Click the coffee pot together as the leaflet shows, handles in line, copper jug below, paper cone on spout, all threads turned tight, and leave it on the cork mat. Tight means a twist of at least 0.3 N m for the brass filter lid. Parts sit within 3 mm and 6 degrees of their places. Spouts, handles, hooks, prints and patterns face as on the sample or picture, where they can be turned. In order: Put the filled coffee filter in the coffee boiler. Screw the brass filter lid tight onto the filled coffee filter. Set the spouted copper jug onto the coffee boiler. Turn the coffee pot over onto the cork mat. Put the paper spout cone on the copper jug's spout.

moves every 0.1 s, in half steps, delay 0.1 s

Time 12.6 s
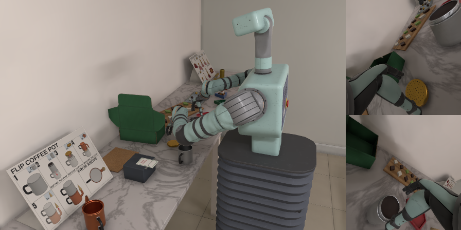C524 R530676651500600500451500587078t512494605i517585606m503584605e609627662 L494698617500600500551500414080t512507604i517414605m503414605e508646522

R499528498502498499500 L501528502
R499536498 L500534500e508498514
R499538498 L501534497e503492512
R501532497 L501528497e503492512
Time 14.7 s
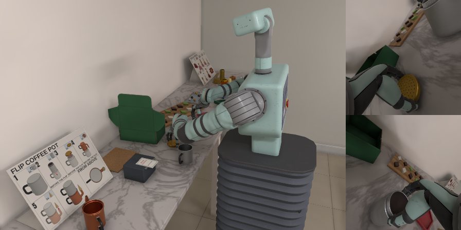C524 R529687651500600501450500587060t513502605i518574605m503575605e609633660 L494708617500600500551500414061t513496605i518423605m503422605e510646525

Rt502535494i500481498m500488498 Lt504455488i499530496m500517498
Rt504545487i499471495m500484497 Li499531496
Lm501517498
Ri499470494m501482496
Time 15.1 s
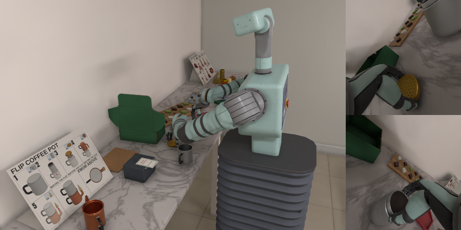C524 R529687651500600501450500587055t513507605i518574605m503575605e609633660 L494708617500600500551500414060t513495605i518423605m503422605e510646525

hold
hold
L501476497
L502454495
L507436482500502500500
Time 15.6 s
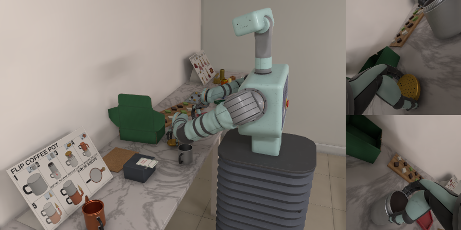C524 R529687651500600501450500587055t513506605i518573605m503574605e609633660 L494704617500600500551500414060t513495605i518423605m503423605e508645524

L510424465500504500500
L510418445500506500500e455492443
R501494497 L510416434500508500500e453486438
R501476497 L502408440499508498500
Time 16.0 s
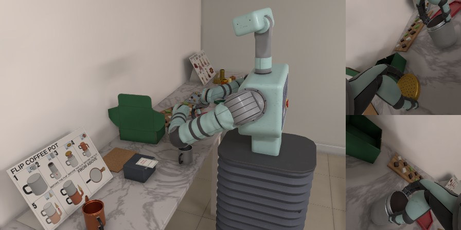C524 R529687651500600501450500587055t513507605i518573605m503574605e610633660 L496687607499600501547501412060t513495605i518423605m503423605e499644511

R499456494500498500500 L493402450499508498500
R494442476500494500500 L484398463497506499500
R488438453502490499500 L476394471
R478450427502486499500 L471396469
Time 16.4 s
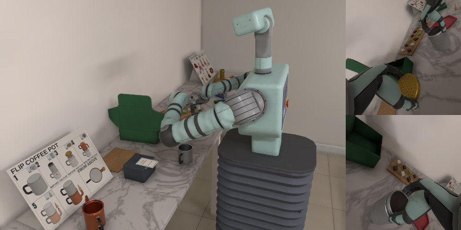C524 R528676646500600501446499584055t513507605i518573605m503574605e606630661 L492665599500600500543500410060t513495605i518423605m503423605e490635505

R471464406500482500500 L468402464500498500500
R470472398500480500500 L467416456500494500500
R471474397500478500500 L470430452500492500500
R473474396500476500500 L476448456500490500500
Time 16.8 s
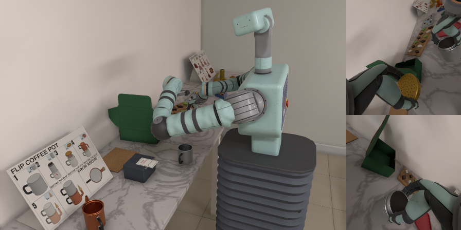C524 R521670625500600502434499575055t513507605i518573605m503574605e591636657 L485647590500600500547501412060t513495605i518423605m503423605e484624498

R476474397500476500500 L482464464500490500500
R478474396498478501500 L491480480
R477472394497480499500e400478468
R476470397499482498500e387438472
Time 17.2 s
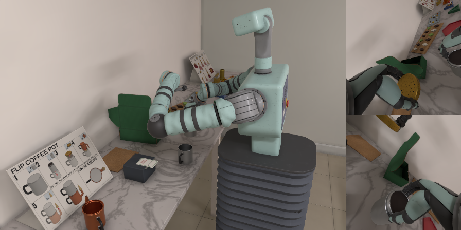C524 R516665602500600501422499563055t513507605i518573605m503574605e571636650 L483642585500600501550501414060t513495605i518423605m503423605e482621495

R477468399500484500500e384412466
R478466402498486501500e395404455
R479466409497490499500e408406447 L503496497500498500500
R482482425497494499500e432436447
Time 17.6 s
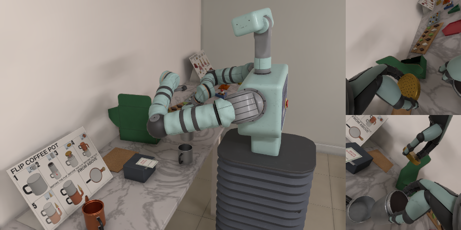C524 R510659581500600502416499554055t513507605i518573605m503574605e547616640 L482642585500600500551500414060t513495605i518423605m503423605e482621495

R486504445498496501500e462484458 L504496498500500500500
R494522472498496501500
R501530493
R504520500
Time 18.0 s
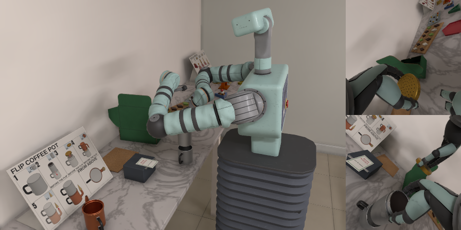C524 R508663573500600502415499552055t513507605i518573605m503574605e542616634 L483642585500600500551500414060t513495605i518423605m503423605e482621495

hold
hold
hold
R502500499
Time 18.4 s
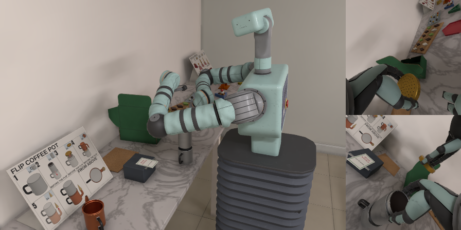C524 R508664573500600501415499552055t513507605i518573605m503574605e542617634 L483642585500600500551500414060t513495605i518423605m503423605e482621495

R503504501502502499500 L502498499
R503506501
R502508499
R502508499
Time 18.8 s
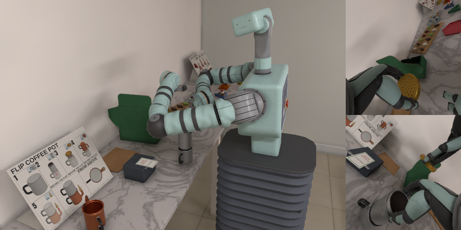C524 R508666574500600502415499553055t513507605i518573605m503574605e542619633 L483642585500600500551500414060t513495605i518423605m503423605e482621495

R503508501
R504508500
R502508499
R502504499
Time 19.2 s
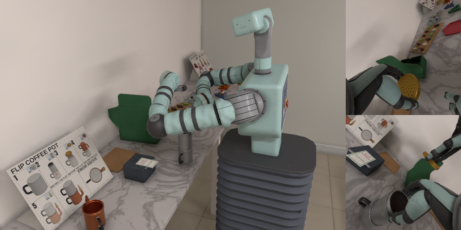C524 R508668574500600502415499553055t513507605i518573605m503574605e543621633 L483642585500600500551500414060t513495605i518423605m503423605e482621495

hold
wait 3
R502498499
hold
hold
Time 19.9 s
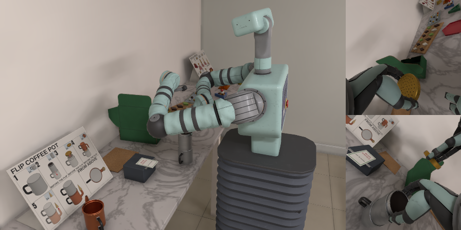C524 R508669574500600502415499553055t513507605i518573605m503574605e543621633 L483642585500600500551500414060t513495605i518423605m503423605e482621495

hold
R504512498
R504530498
R503540501e517542499
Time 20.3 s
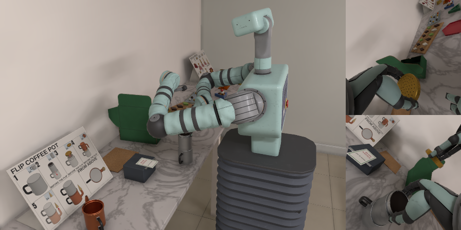C524 R508673574500600502415499553055t513507605i518573605m503574605e544624633 L483642585500600500551500414060t513495605i518423605m503423605e482621495

R503542501e519542498
R504540498
R504536498
R502530499
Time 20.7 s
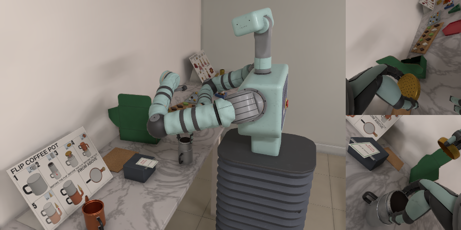C524 R509682574500600502415499553055t513507605i518573605m503574605e548632632 L483642585500600500551500414060t513495605i518423605m503423605e482621495

R502522499
R502514499
R504508498
R504508498
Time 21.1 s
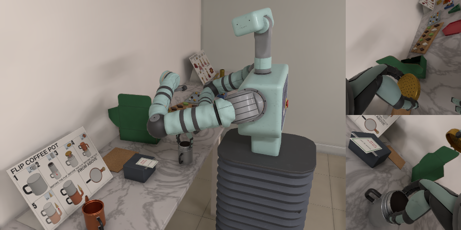C524 R508686574500600502415499553055t513506605i518573605m503574605e549634632 L483642585500600500551500414060t513495605i518423605m503423605e482621495

R502512499
R502516499
R504518498i499472495m501483497 Li498532495m502517497
hold
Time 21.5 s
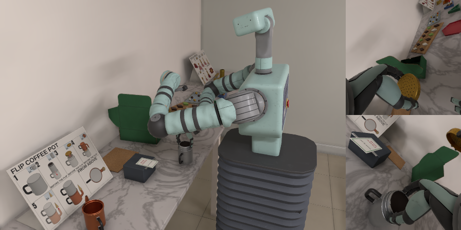C524 R508686574499600502415498553055t512506605i517573605m503574605e549635632 L483642585500600500551500414060t513495605i518423605m503423605e482621495

hold
R503488501
R503462501500498500500
R496454502501484502500
R495462502500470500500
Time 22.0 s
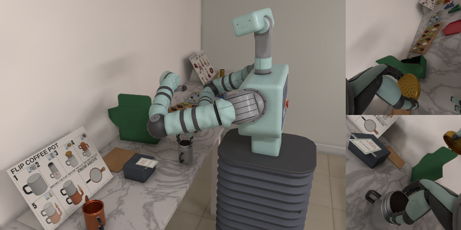C524 R508682574500600502414499551055t513506605i517573605m503574605e548632634 L482643585500600500551500414060t513496605i517423605m503423605e482621495

R494470501500464500500
R493476503500464500500
R492482506500464500500
R493484503498464501500
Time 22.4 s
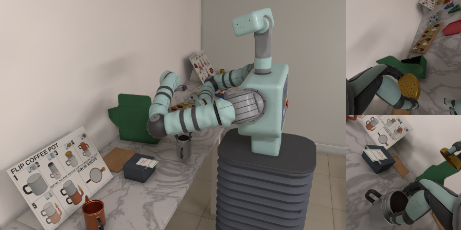C524 R506677575500600502404499526055t513506605i517573605m503574605e552627640 L483642585500600500551500414060t513496605i517423605m503423605e482621495

R495486504498464501500
R498486505500464500500
R502488504500464500500
R501490502500464500500e517476523
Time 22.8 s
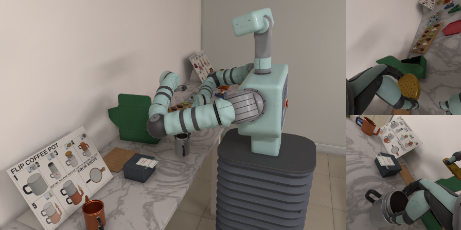C524 R505675576499600501400499499055t513506605i517573605m503574605e556623646 L483642585500600500551500414060t513496605i517423605m503423605e482621495

R503492503500464500500e516474521
R503494503499464498500
R503494503499464498500
R506494504498464501500
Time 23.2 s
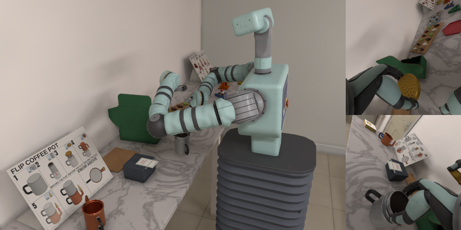C524 R505674577500600501404500471055t513506605i517573605m503574605e559618651 L483642585500600500551500414060t513496605i517423605m503423605e482621495

R508494503498464501500
R508496503500464500500
R511498504500464500500
R511498504499464498500
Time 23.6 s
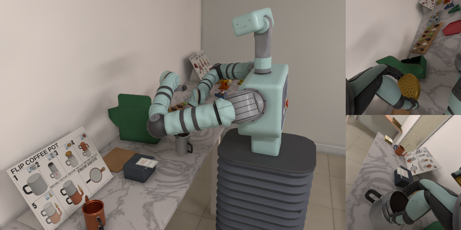C524 R506674578499600500416499446055t513506605i517573605m503574605e563614654 L483642585500600500551500414060t513496605i517423605m503423605e482621495

R511498504500464500500
R512500501500464500500
R512500501500464500500
R510502502500464500500
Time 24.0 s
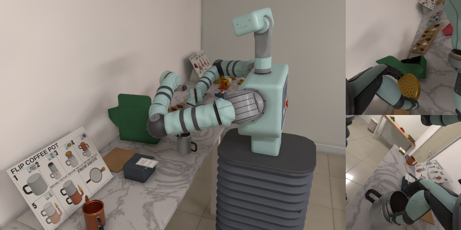C524 R508674579499600500432499427055t513506605i517573605m503574605e563610655 L483642585500600500551500414060t513496605i517423605m503423605e482621495

R509502500499462498500
R509502500499462498500
R509502500500464500500
R509502500500464500500
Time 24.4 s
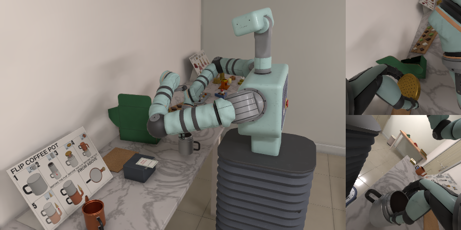C524 R510676580500600499455499411055t513506605i517573605m503574605e562606654 L483642585500600500551500414060t513496605i517423605m503423605e482621495

R508504499500464500500
R505506498500462500500
R505506496500462500500
R503508497500464500500
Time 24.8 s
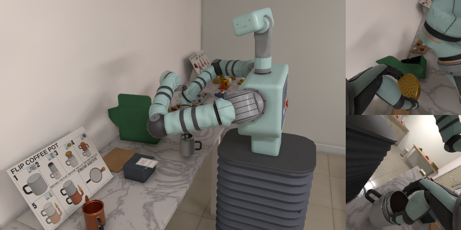C524 R511678580501600499485499401055t513506605i517573605m503574605e560611652 L483642585500600500551500414060t513496605i517423605m503423605e482621495

R502510495500464500500
R501512493500466500500
R499514494500472500500
R500516496500480500500
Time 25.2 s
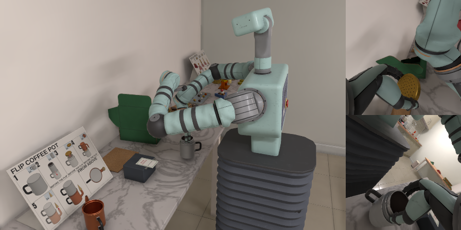C524 R511681579501600498512498401055t513506605i517573605m503574605e556616648 L483642585500600500551500414060t513496605i517423605m503423605e482621495

R501508497500490500500
hold
hold
R502498499
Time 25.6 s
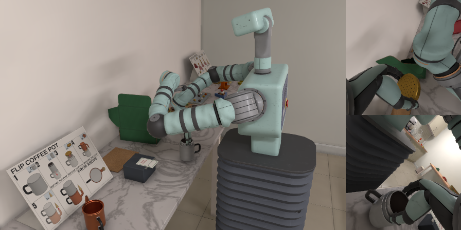C524 R511683579502600498519498402055t513506605i517573605m503574605e555617647 L483642585500600500551500414060t513496605i517423605m503423605e482621495

R502504499504500498500
R500508500505500498500
R500508500504500498500
R502506499 Lt502456487i499531496m502516498
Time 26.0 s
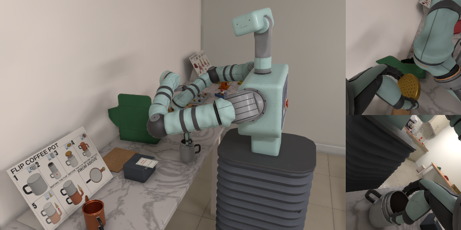C524 R511685579503600501519500402055t513506605i517573605m503574605e554618646 L483642585500600500551500414060t513496605i517423605m503423605e482621495

R502502499
hold
hold
hold
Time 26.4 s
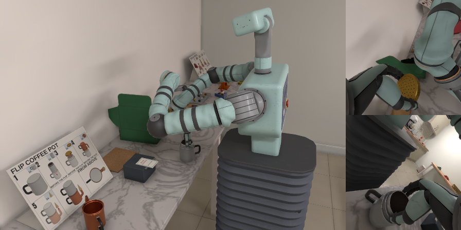C524 R511686579503600501519500402055t513506605i517573605m503574605e554618646 L483642585500600500551500414060t511496604i518423605m504423605e482621495

Rt502523497i500485499m500491499
R502498499t499500500i500500501m500499500
Rt500499500i500501500m500501500
Rt500499500i500501500m500502500 Lt505456488m501516498
Rt500499500i500502500m500503500
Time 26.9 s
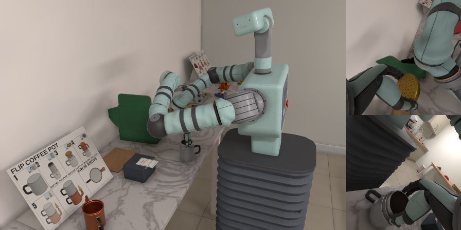C524 R511686579503600501519500402060t512503604i518575605m503575605e554618646 L483642585500600500551500414060t511496604i518423605m504423605e482621495

Rt500498500i500502500m500504500
R503494497t500491499i500508500m500508500
R501478497t501488499i500511499m500513500
R502458499501500502500t500492500i500508500m501509500 L501496497500502500500
R511450504499498507500t500497500i500502500m501503500 L503502497500512500500
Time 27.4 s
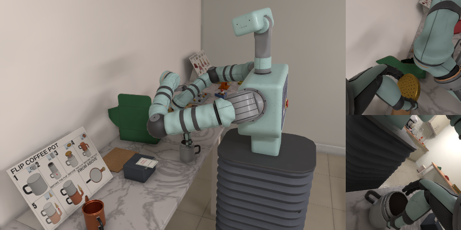C524 R511683579503600501519500402080t513494604i518585605m503586605e554616647 L483642585500600500551500414060t512496604i518423605m504423605e482621495

R519454509493494514500t500501501i500498501m500498500 L508510494501524502500t506456488
R531478515491492524500m500497500e547494536 L522530490501528502500
R542504516487490530500t500504500 L536554488499524503500
R546514519486490533500t500509500i500496499m500494500 L549566487
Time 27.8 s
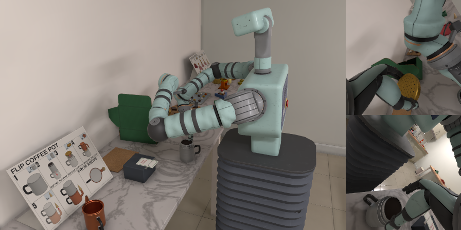C524 R515676581488599496523498403079t513493604i518584606m503586605e564614655 L485648584499600500536501407060t514496605i518423605m504423605e484628491

R546516519487490534500t500512500i500491500m500489500 L558572487501498502500
R547516516490490535500t500511500i500491499m500488500 L562572488501484502500
R546516515490492535500t500511500i500490500m500488500 L564564487499472503500
R545516513490492535500t500512500i500490500m500488500 L564550487499468503500
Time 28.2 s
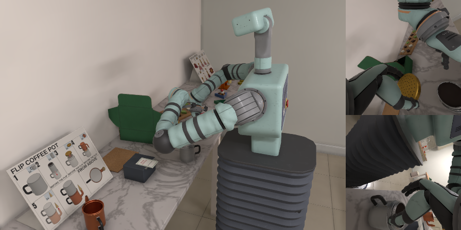C524 R524680585463592485531497405056t513506605i518575605m503574605e584620662 L498664581497600500541501409060t514496605i518423605m504424605e489639490

R547516512492492536500t500512500i500489500m500488500 L562540488500468500500
R551516510492492536500t500509500i500489500m500489500 L550538489500476500500
R547520507493492534500t500503500i500495500m500495500 L535542491500486500500
R522524499497494523500t500499500m500499500 L517540494500492500500
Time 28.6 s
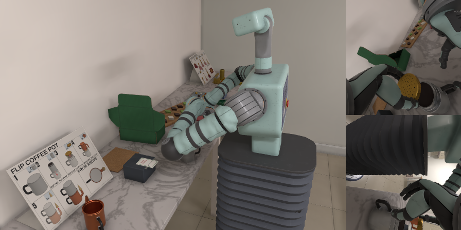C524 R534684588441577476537499407030t513518605i518562606m503560605e603625663 L510674579496600499559502419060t514496605i518423605m504424605e496648493

R493526490t501509498i500493499m500497499 L505534496t502455488
R487518490t500501500i500497500m500499500 L498520496
R494504496500500500500t500508498i500494498m500497499 L498506496
Rt500498500i500501500m500500501 L501498497
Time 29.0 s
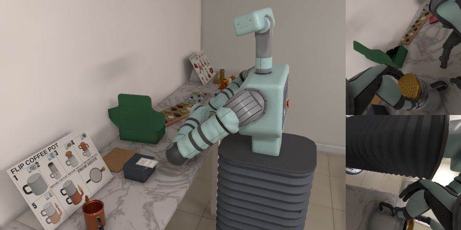C524 R534689587436573474539501408023t513522604i518557605m503558605e603629662 L511681579497600499561501420060t514496605i518423605m504424605e498651492

hold
Rm500501500
Rt500498501
R498498496
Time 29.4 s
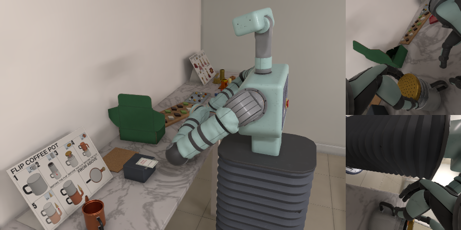C524 R534689587436572474539501408024t513521604i518558605m503558605e603629662 L511681579496600499560502420060t514496605i518423605m504423605e498651492

hold
hold
hold
R490506493499498498500 L501496497499500503500
